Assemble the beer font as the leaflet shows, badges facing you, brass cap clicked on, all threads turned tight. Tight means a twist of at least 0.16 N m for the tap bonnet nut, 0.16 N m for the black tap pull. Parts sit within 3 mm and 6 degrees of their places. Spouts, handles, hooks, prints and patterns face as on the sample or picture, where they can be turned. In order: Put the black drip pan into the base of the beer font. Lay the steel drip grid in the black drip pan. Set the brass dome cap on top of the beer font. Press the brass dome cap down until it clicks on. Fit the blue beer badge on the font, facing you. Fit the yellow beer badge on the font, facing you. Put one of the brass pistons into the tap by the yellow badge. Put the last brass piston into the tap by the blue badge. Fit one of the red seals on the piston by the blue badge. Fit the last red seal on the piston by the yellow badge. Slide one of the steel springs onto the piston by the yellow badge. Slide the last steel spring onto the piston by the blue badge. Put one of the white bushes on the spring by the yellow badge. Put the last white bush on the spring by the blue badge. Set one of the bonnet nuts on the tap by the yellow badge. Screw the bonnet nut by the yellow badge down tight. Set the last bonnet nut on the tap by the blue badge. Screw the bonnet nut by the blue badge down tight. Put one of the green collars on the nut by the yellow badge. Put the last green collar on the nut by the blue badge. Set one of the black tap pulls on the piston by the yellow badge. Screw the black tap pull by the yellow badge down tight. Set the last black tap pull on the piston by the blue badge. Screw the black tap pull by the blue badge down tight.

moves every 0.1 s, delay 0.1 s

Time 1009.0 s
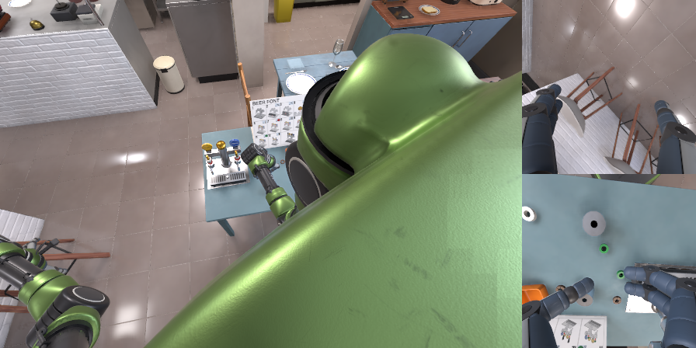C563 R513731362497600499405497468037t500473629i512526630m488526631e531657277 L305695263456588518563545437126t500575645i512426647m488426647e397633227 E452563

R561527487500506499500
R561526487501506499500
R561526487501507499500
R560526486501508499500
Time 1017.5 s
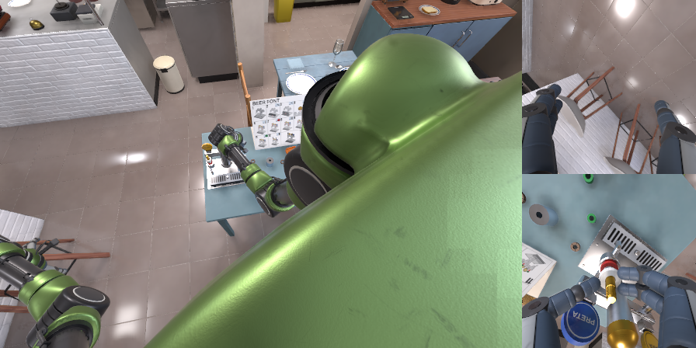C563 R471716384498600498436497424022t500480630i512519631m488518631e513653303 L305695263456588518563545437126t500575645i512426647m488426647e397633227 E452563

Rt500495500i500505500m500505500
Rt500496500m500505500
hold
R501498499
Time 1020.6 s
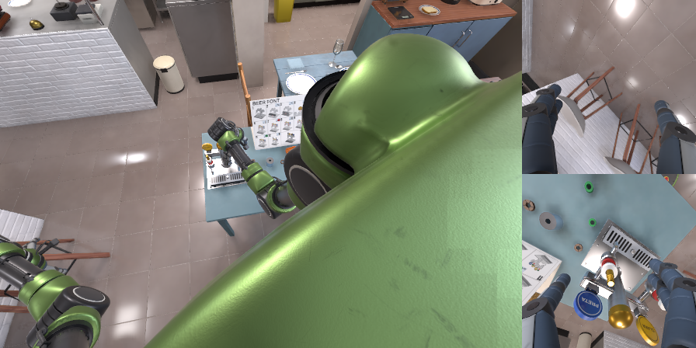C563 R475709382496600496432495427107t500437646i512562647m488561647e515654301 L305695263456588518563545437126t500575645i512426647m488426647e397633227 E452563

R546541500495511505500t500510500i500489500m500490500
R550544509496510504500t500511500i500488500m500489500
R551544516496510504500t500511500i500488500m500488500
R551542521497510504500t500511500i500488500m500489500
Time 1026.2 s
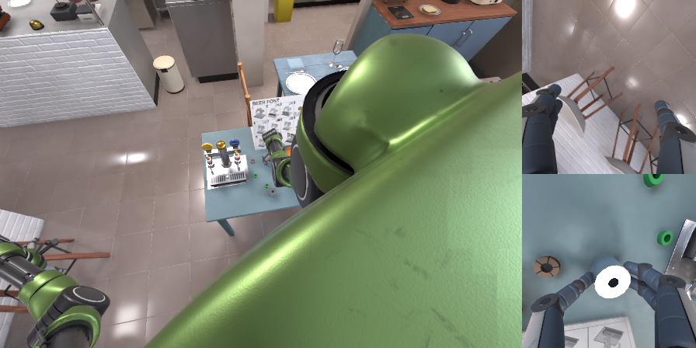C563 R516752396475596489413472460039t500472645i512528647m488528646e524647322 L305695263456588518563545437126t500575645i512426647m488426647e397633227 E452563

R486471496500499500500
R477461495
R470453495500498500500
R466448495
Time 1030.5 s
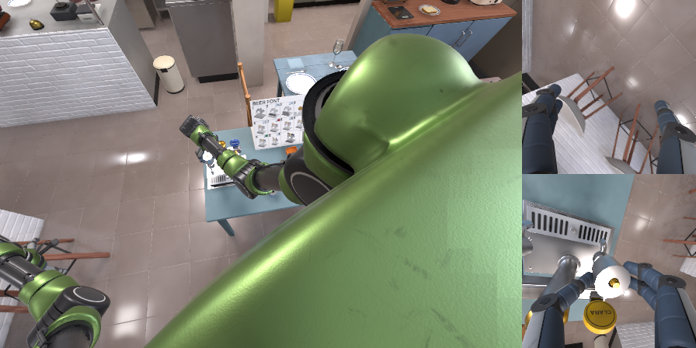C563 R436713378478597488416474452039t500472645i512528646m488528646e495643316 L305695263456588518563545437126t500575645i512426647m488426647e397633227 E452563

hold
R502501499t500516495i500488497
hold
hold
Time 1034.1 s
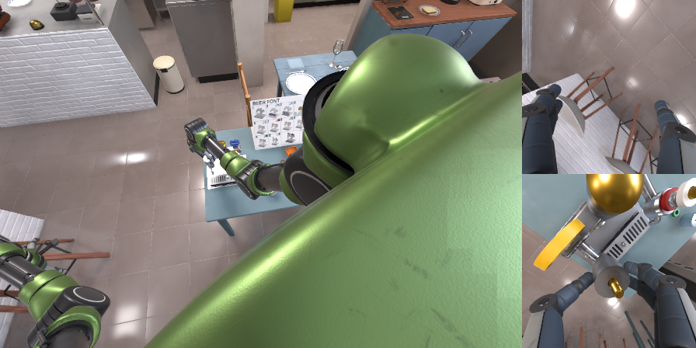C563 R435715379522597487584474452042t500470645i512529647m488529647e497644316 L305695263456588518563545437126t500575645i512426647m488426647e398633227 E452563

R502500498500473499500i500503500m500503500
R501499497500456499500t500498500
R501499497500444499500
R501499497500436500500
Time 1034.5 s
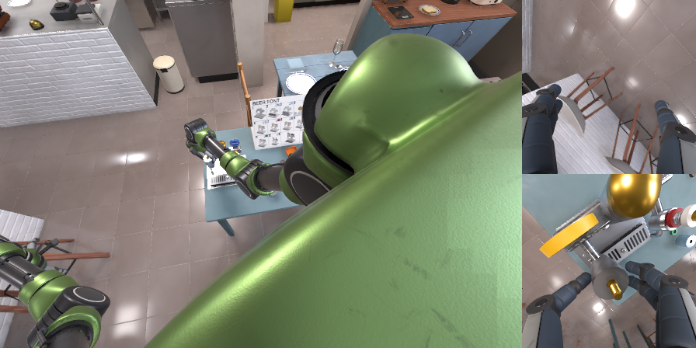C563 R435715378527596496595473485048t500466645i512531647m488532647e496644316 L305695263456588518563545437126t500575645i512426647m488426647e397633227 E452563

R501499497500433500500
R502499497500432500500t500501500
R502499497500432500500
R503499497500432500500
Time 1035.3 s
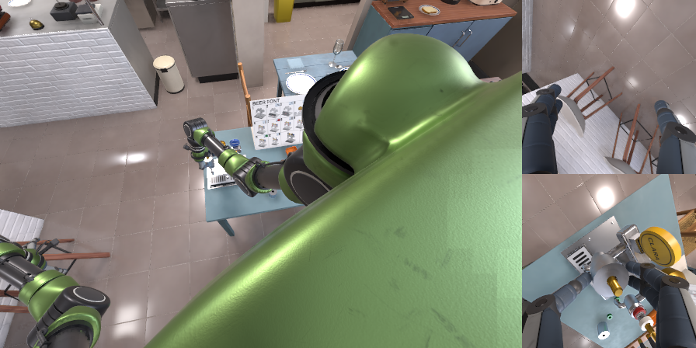C563 R436715377503596527509473596048t500467645i512532647m488532647e495643317 L305695263456588518563545437126t500575645i512426647m488426647e397633227 E452563

R503499500500433500500
R504499500500433500500i500501500m500501500
R504499501500432500500
R503499502501432500500
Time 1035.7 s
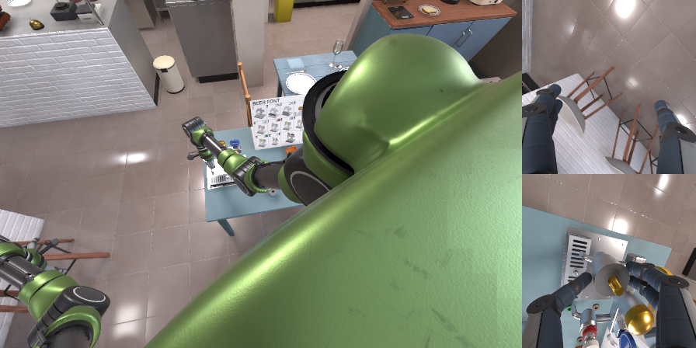C563 R436715378482596521437473572048t500467645i512532647m488532647e495643317 L305695263456588518563545437126t500575645i512426647m488426647e397633227 E452563

R502499502501432500500t500499501i500501500
R501499501501432499500
R501499501501433499500
R501499501500441499500
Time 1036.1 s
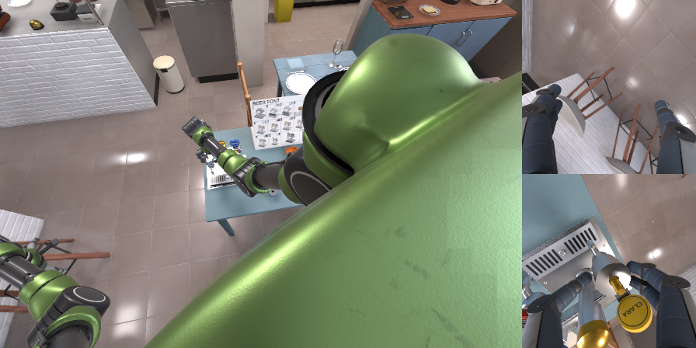C563 R436715378472596501404472502049t500466645i512533647m488533647e495643317 L305695263456588518563545437126t500575645i512426647m488426647e397633227 E452563

R501499501500452499500
R501499501500470499500
hold
hold
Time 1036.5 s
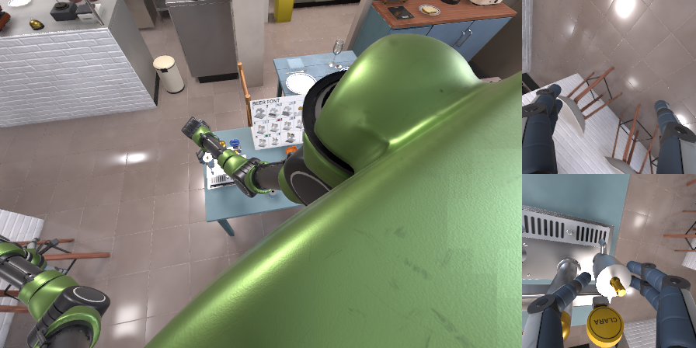C563 R436715379477596486416473452050t500466646i512533647m488533647e495643317 L305695263456588518563545437126t500575645i512426647m488426647e397633227 E452563

hold
hold
R501499499500501501500t500505500i500495500m500495500
hold
Rt500505500i500495500m500494500
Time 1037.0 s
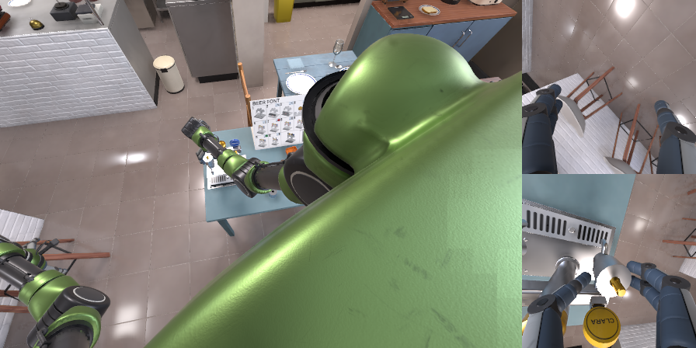C563 R436715378476596486416473453046t500468646i512531647m488531647e495643317 L305695263456588518563545437126t500575645i512426647m488426647e397633227 E452563

R502500499500502500500t500505500i500501500m500500499
Rt500504499i500497499m500496499
R502500499500504500500t500510497i500492498m500491498
R502499499500513500500t500515495i500486497m500485497
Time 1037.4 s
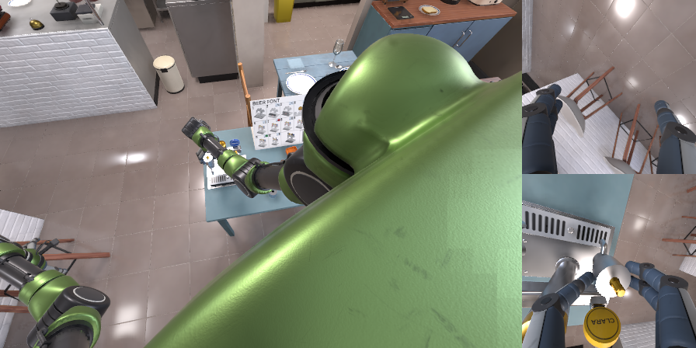C563 R436715378476596487415473455042t500472645i512531647m488531647e495643316 L305695263456588518563545437126t500575645i512426647m488426647e397633227 E452563

R502499498500527500500t500515495i500486496
R502499497500544501500t500515495i500485496m500485496
R502499497500557501500i500486497
R501499497500564501500
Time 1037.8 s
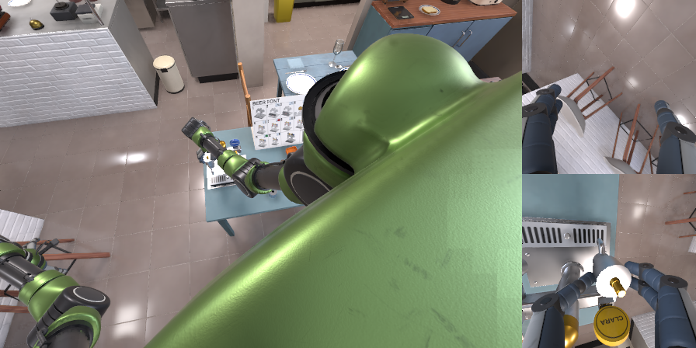C563 R436715378473596497405472487040t500472645i512529646m488529647e495643316 L305695263456588518563545437126t500575645i512426647m488426647e398633227 E452563

R501499497499567500500t500515496
R500499498499568501500
R500499498499568501500
R499499499500568501500
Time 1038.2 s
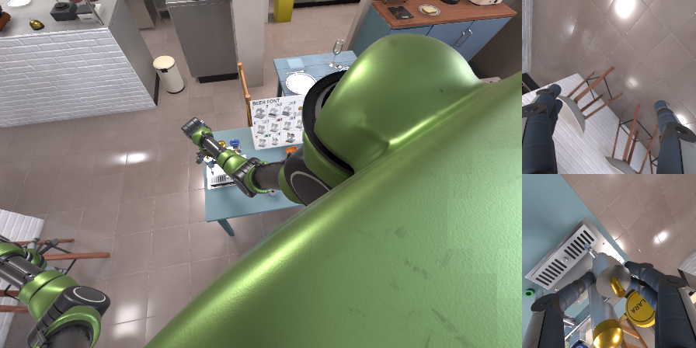C563 R436715377479596518424472559040t500472645i512529646m488529646e495643317 L305695263456588518563545437126t500575645i512426647m488426647e397633227 E452563

R499499499500568501500
R499499500500568501500
R499499501500568502500
R499499501500568502500
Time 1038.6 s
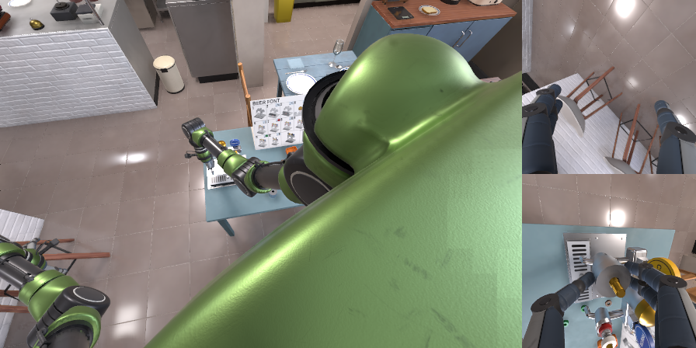C563 R436715377499596528491472596040t500472645i512529646m488529646e495643317 L305695263456588518563545437126t500575645i512426647m488426647e398633227 E452563

R500499502500569502500
R500499502500569501500
R501499503500568501500
R501499503501568501500
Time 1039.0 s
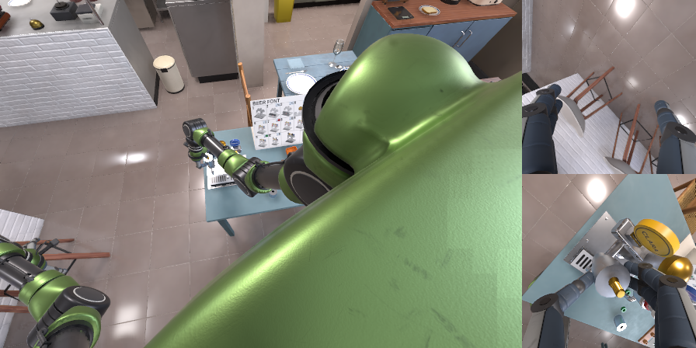C563 R435715377520596520564472571040t500471645i512528646m488528646e495643317 L305695263456588518563545437126t500575645i512426647m488426647e398633227 E452563

R502499503501568501500
R502499503501568501500i500489497m500488497
R502499503501567501500
R503500503501559500500
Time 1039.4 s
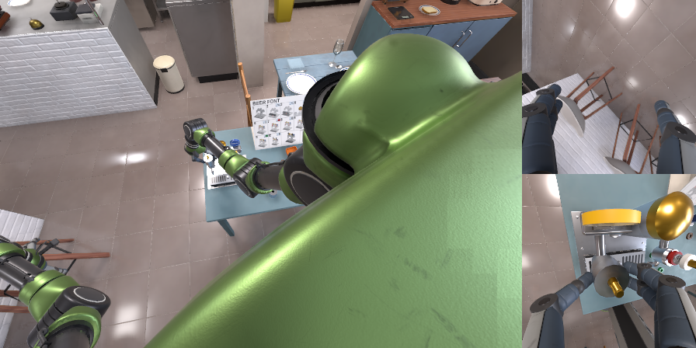C563 R435715378528596500596472502040t500471645i512527646m488527646e496644316 L305695263456588518563545437126t500575645i512426647m488426647e398633226 E452563

R503500502501548500500
R503499501501530500500
R502499501
hold
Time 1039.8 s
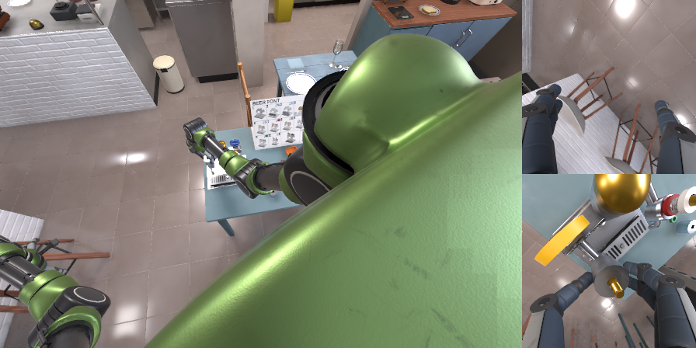C563 R435715378524596486584472453040t500471645i512527646m488527646e496644316 L305695263456588518563545437126t500575645i512426647m488426647e398633227 E452563

hold
hold
Rt500509498i500495499m500494499
Rt500501500i500499500m500499500
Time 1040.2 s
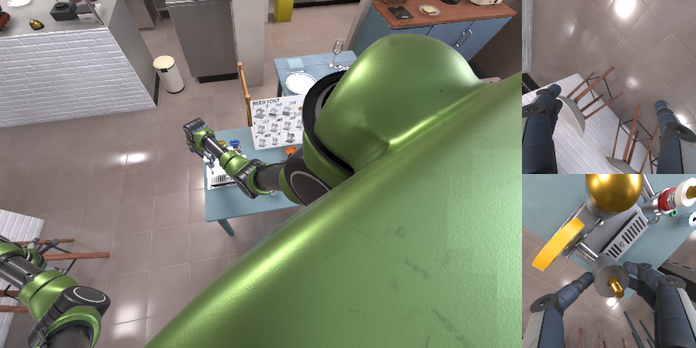C563 R435715378524596486583472452041t500470645i512528646m488528647e496644316 L305695263456588518563545437126t500575645i512426647m488426647e398633227 E452563

R502499500500499500500t500498500i500501500m500501500
R502499500500496500500t500497500i500503500m500503500
R502500499500486500500t500497500i500503500m500503500
R501500498501473499500
R501500497501456499500
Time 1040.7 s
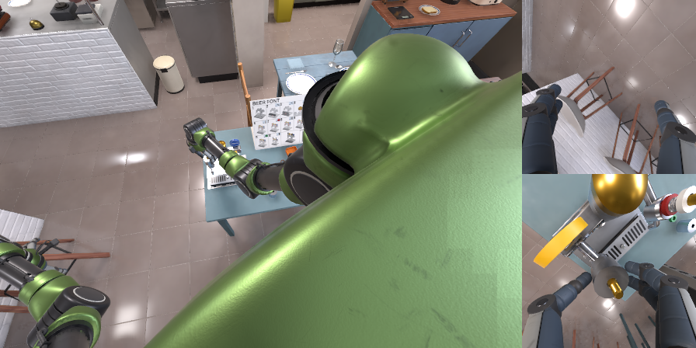C563 R435715378526596490589472464047t500466645i512531647m488531647e496644316 L305695263456588518563545437126t500575645i512426647m488426647e397633227 E452563

R501499497500443499500
R501499497500436500500
R502499497500433500500
R503499497500432500500
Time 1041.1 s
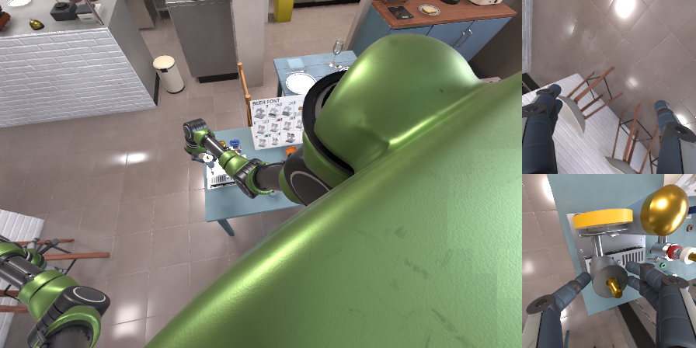C563 R435715378527596510590471532048t500466645i512531647m488531647e496644316 L305695263456588518563545437126t500575645i512426647m488426647e398633227 E452563

R503499497500432500500
R503499498500432500500
R503499498500432500500t500501500
R503499499500432499500i500501500m500501500
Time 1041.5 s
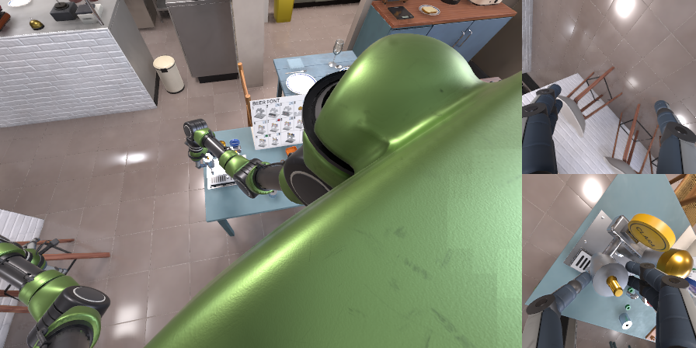C563 R436715377511596527538471588048t500466645i512531647m488531647e496644316 L305695263456588518563545437126t500575645i512426647m488426647e397633227 E452563

R503499500500433499500
R503499500500433499500
R504499500500432499500i500501500m500501500
R503499501500432499500
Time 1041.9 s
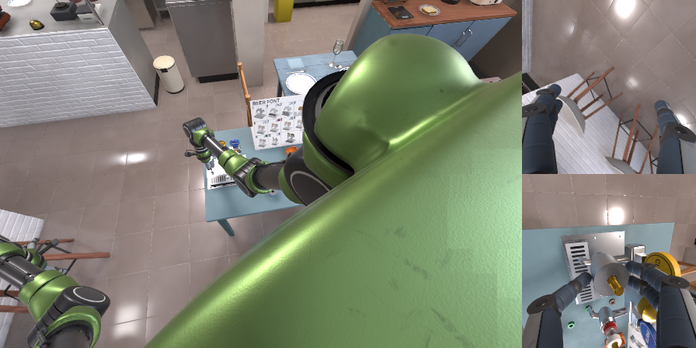C563 R436715378486596525452471583049t500466645i512532647m488532647e495643317 L305695263456588518563545437126t500575645i512426647m488426647e397633227 E452563

R503499501500432499500t500499500
R502499501500432499500
R502500501500432499500
R501500502500432499500
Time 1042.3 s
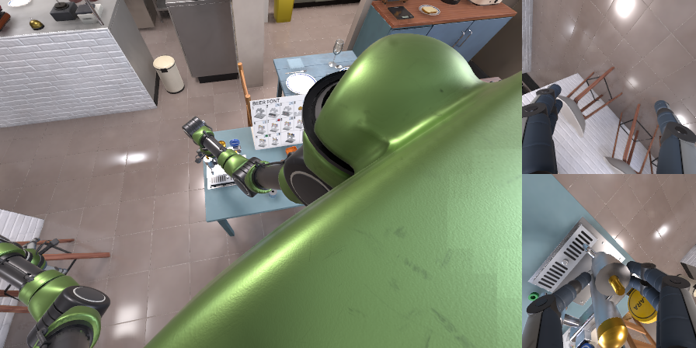C563 R436715378473596509409472531050t500466645i512533647m488533647e495643317 L305695263456588518563545437126t500575645i512426647m488426647e397633227 E452563

R501499502501434499500
R501499502501441499500
R501499501501452499500
R502499500500470500500
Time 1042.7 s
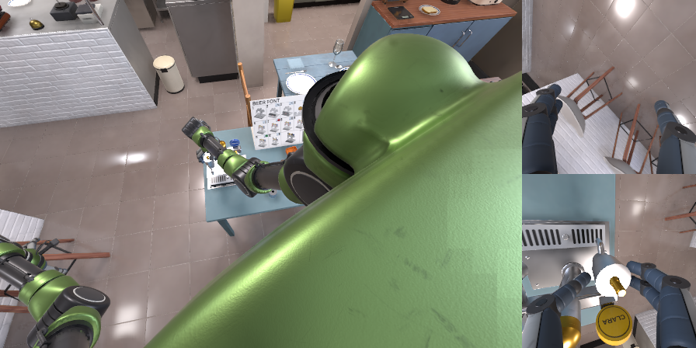C563 R436715379475596490411473463050t500466645i512533647m488533647e495643317 L305695263456588518563545437126t500575645i512426647m488426647e397633227 E452563

R502499499500486500500
hold
hold
hold
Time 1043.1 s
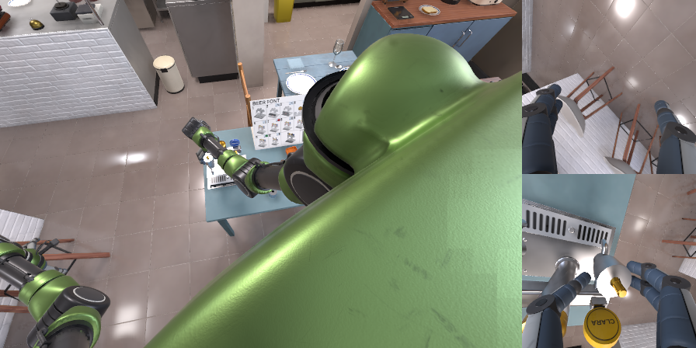C563 R436715378476596486417473452050t500466645i512533647m488533647e495643316 L305695263456588518563545437126t500575645i512426647m488426647e397633227 E452563

Rt500505500i500495500m500495500
R501499499500501500500
Rt500505500i500499500m500500499
R501499500500502500500t500505500i500501500m500501500
Rt500501500i500499500m500499500
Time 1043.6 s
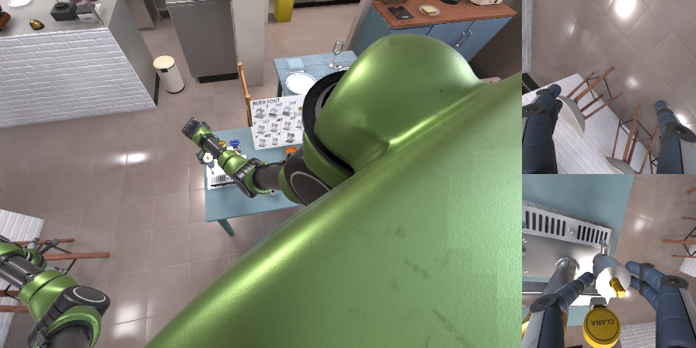C563 R436715378476596487416473453044t500471645i512532647m488532646e495643317 L305695263456588518563545437126t500575645i512426647m488426647e398633227 E452563

R501499500500504500500t500506499i500493499m500492499
R501499499500514501500t500511497i500488498m500487498
R502499498500527501500t500515495i500485496m500485496
R502499498500544501500m500487497
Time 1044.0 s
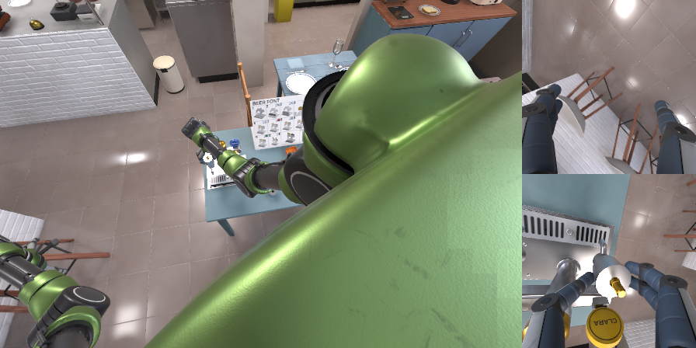C563 R436715378474596490410472466040t500472645i512530647m488530647e495643316 L305695263456588518563545437126t500575645i512426647m488426647e397633227 E452563

R502499497500556500500t500516496i500486497m500486497
R501499497499564500500i500486497
R501499497499567501500
R500499498499568501500
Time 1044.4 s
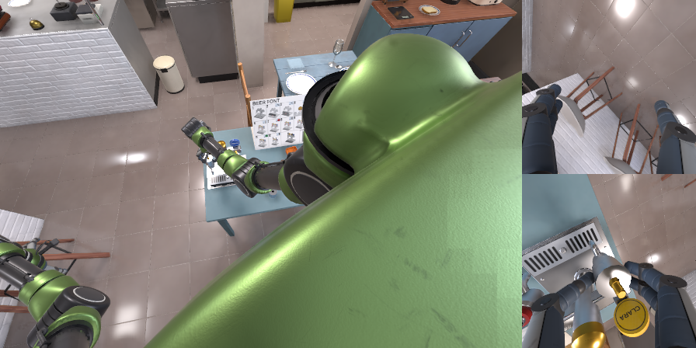C563 R436715378474596510410473533040t500472645i512529647m488529647e494643317 L305695263456588518563545437126t500575645i512426647m488426647e397633227 E452563

R500499498500568501500
R499499499500568501500
R499499499500568501500
R499499500499568502500
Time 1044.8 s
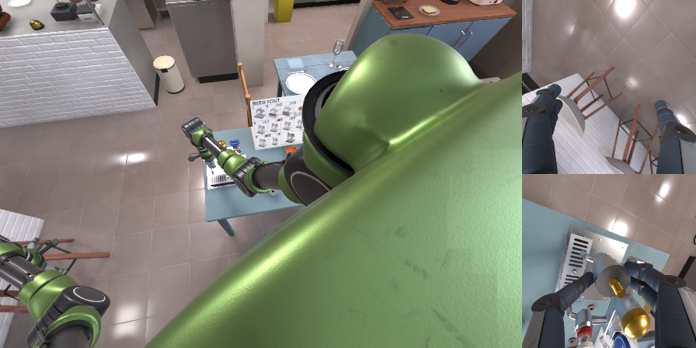C563 R436715377490596526462472588040t500472645i512529647m488529647e495643317 L305695263456588518563545437126t500575645i512426647m488426647e398633227 E452563

R499499501500568502500
R500499501500568502500
R500500502500569501500
R500500502500569501500
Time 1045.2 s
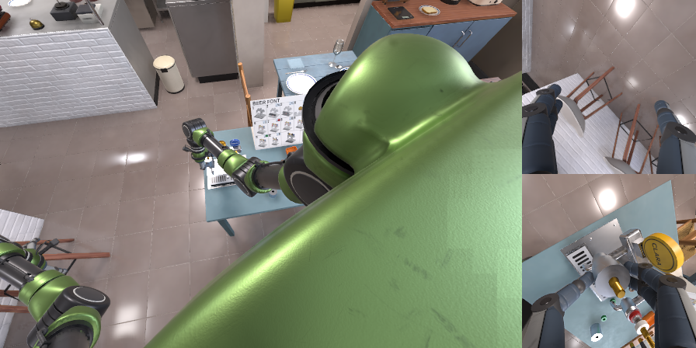C563 R435715377515596524548472583040t500472645i512528647m488528647e495643317 L305695263456588518563545437126t500575645i512426647m488426647e398633227 E452563

R501500503500569501500
R501500503501568501500
R502500503501568501500
R502500503501568501500
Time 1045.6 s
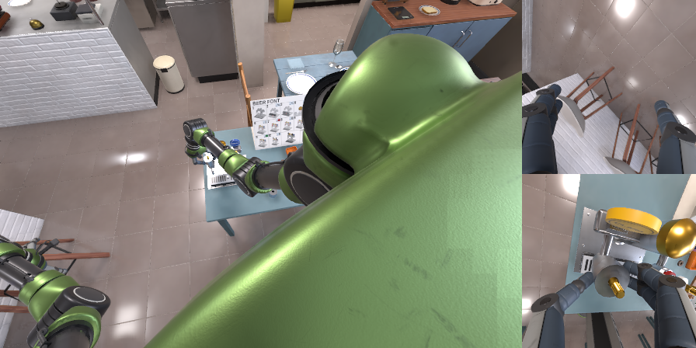C563 R435715378528596505594472521040t500471645i512528647m488528647e496643317 L305695263456588518563545437126t500575645i512426647m488426647e398633227 E452563

R503500503501566501500
R503500503501559500500
R503500502501548500500
R503500501501530500500
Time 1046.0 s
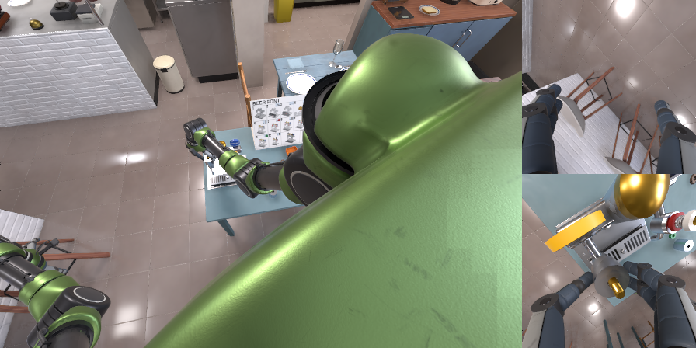C563 R435715378525596488588472462040t500471645i512528647m488528647e496644316 L305695263456588518563545437126t500575645i512426647m488426647e398633227 E452563

hold
hold
hold
hold
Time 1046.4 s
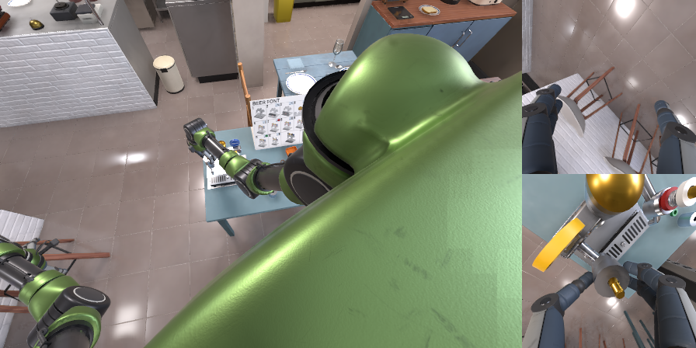C563 R435715378523596486583473451040t500471645i512528647m488528647e496644316 L305695263456588518563545437126t500575645i512426647m488426647e398633227 E452563

Rt500509498i500494499m500494499
Rt500499500i500499500m500499500
R503500500500498499500t500498500i500501500m500501500
R502500500500496499500t500498500i500503500m500503500
R502500499500486499500t500497500i500504500m500504500
R501500498501473500500i500504500
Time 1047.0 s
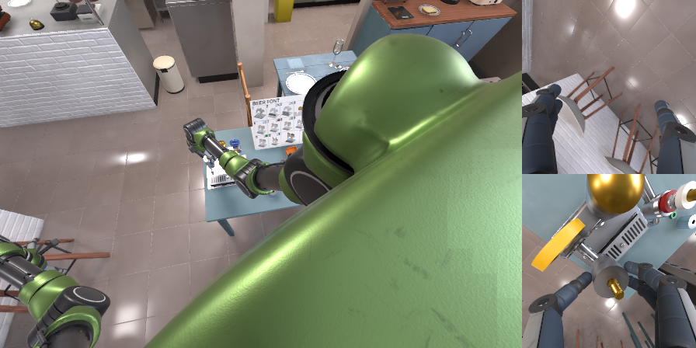C563 R435716378526596488587472460047t500467646i512531647m488531647e496644316 L305695263456588518563545437126t500575645i512426647m488426647e397633227 E452563

R501499497501456500500
R501499497500444500500
R501498497500436500500m500501500
R502499497500433500500
